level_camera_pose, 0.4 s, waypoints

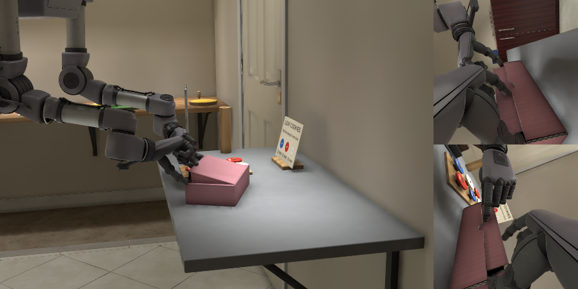R -84 377 1389, 70 71 8, 39 -47 79, 42, tips 15 7 124, 24 85 126, 5 44 74, -11 40 66, -27 38 59. L -61 391 1526, 81 50 -30, 28 13 95, 45, tips 15 -5 123, 24 -87 126, 5 -43 74, -11 -40 66, -27 -37 60. Base. Camera 1247, -1 21 98, 100 3 0
R479594597570571508539453579042t500500500i500500500m500500500r500500500l500500500 L485598632581550470528513595045t500500500i500500500m500500500r500500500l500500500 B500500500

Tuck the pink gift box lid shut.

R479594597570571507539454580041i500497500 L484599632582546466536505593046t506501500
